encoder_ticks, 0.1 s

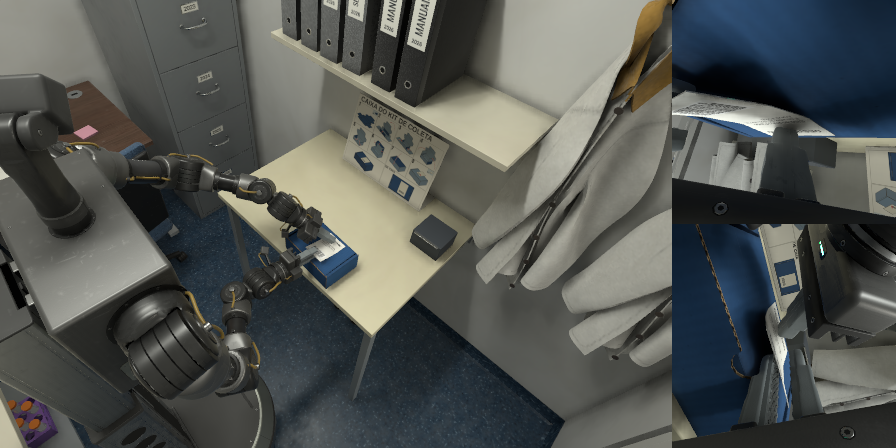R joints 10 -5 -60 75 59 -10 -81, 553 -10 94, 99 -1 -14, 14 0 99, 12. L joints 48 18 -70 74 -25 -21 56, 639 -4 89, 50 -60 -63, 77 64 0, 0. Torso joints 857. Base. Camera 76 -571 1138, 46 45 -77, 74 -67 5
2164,1996,1363,2897,2716,1929,1124,12,2592,2251,1248,2889,1761,1814,2684,0,857,0,0,2048

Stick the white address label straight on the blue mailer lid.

2143,2003,1352,2926,2732,1932,1107,12,2593,2248,1246,2880,1756,1815,2684,0,857,0,0,2048
